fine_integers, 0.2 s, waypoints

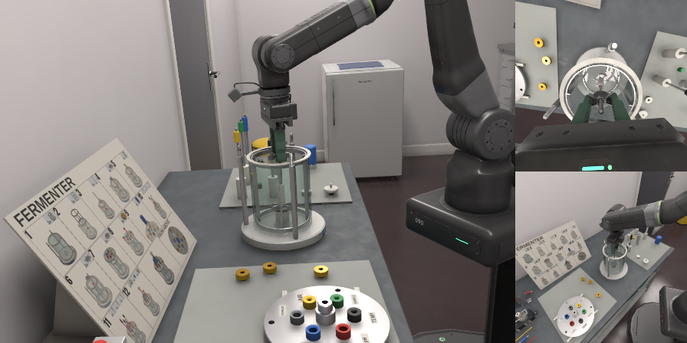R 491 -188 196, 0 0 -100, -28 -96 0, 35. Base. Camera 985 719 512, -41 -85 -32, -89 46 -8
49106,-18798,19641,-31065,4377,19,3545,0,0,0

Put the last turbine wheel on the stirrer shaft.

49106,-18798,17141,-31095,4241,108,3052,-8,29,1
